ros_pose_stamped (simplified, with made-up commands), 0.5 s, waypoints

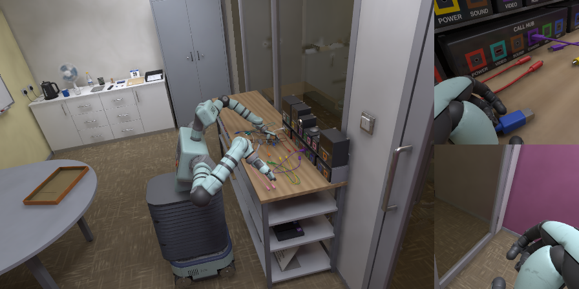R 426 -479 243, 52 6 -85, 10 -99 0, 15, tips 14 20 90, 14 59 92, 6 36 62. L 650 173 6, -12 -57 -81, -96 27 -5, 20, tips 14 -16 91, 14 -60 91, 5 -37 62. Base. Camera 111 -1444 1013, 8 87 -49, 98 -16 -13
right_pose: {position: {x: 0.4262, y: -0.4789, z: 0.2433}, orientation: {x: -0.961, y: -0.050, z: -0.273, w: 0.016}}
right_gripper: {position: 0.0154}
right_thumb: {thumb_x: 0.0139, thumb_y: 0.0198, thumb_z: 0.0902}
right_index: {index_x: 0.0140, index_y: 0.0592, index_z: 0.0915}
right_middle: {middle_x: 0.0056, middle_y: 0.0363, middle_z: 0.0618}
left_pose: {position: {x: 0.6496, y: 0.1730, z: 0.0058}, orientation: {x: 0.568, y: -0.764, z: 0.202, w: 0.231}}
left_gripper: {position: 0.0195}
left_thumb: {thumb_x: 0.0137, thumb_y: -0.0162, thumb_z: 0.0907}
left_index: {index_x: 0.0140, index_y: -0.0601, index_z: 0.0913}
left_middle: {middle_x: 0.0053, middle_y: -0.0367, middle_z: 0.0620}
base: {forward: 0.0000, left: 0.0000, turn_left: 0.000}

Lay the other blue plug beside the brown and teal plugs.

right_pose: {position: {x: 0.4264, y: -0.4782, z: 0.2435}, orientation: {x: -0.961, y: -0.050, z: -0.273, w: 0.016}}
right_thumb: {thumb_x: 0.0140, thumb_y: 0.0192, thumb_z: 0.0904}
right_index: {index_x: 0.0139, index_y: 0.0597, index_z: 0.0915}
right_middle: {middle_x: 0.0056, middle_y: 0.0363, middle_z: 0.0619}
left_pose: {position: {x: 0.6532, y: 0.1704, z: -0.0002}, orientation: {x: 0.586, y: -0.751, z: 0.188, w: 0.239}}
left_gripper: {position: 0.0092}
left_thumb: {thumb_x: 0.0146, thumb_y: -0.0215, thumb_z: 0.0907}
left_index: {index_x: 0.0154, index_y: -0.0505, index_z: 0.0915}
left_middle: {middle_x: 0.0053, middle_y: -0.0367, middle_z: 0.0621}
